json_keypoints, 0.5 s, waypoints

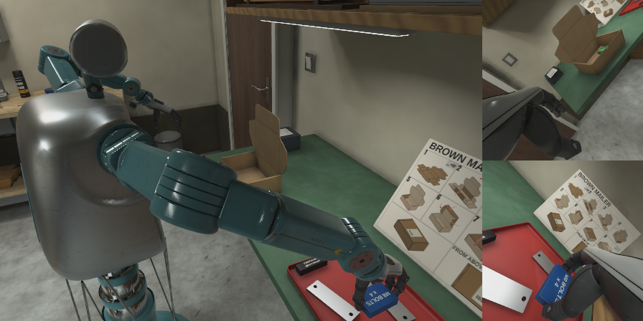R 383 -633 932, 0 -1 -100, 98 -18 0, 70, tips 16 5 124, 21 89 125, 4 89 125. L 388 382 1004, 5 -2 -100, -90 42 -5, 60, tips 15 -10 124, 21 -84 125, 4 -85 125. Base. Camera -89 -862 1496, 50 74 -46, 81 -58 -5
{"right": {"points": [382.5, -631.3, 1052.0, 338.5, -624.7, 931.9, 426.7, -640.5, 932.1], "thumb": [15.7, 4.7, 124.4], "index": [21.2, 89.1, 125.4], "middle": [4.2, 89.4, 125.5]}, "left": {"points": [382.2, 384.8, 1123.7, 351.6, 399.2, 1001.8, 423.8, 365.5, 1005.9], "thumb": [15.1, -9.6, 124.3], "index": [20.6, -84.2, 124.9], "middle": [4.0, -84.6, 125.1]}, "base": [0.0, 0.0, 0.000]}

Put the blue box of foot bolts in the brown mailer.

{"right": {"points": [420.4, -448.5, 1062.2, 383.1, -440.9, 942.4, 456.3, -455.7, 942.0], "thumb": [16.5, 27.0, 123.2], "index": [21.0, 76.2, 125.4], "middle": [4.2, 80.5, 124.9]}, "left": {"points": [382.3, 385.0, 1123.5, 351.8, 399.2, 1001.6, 423.9, 365.5, 1005.8], "thumb": [14.6, -9.6, 124.2]}}
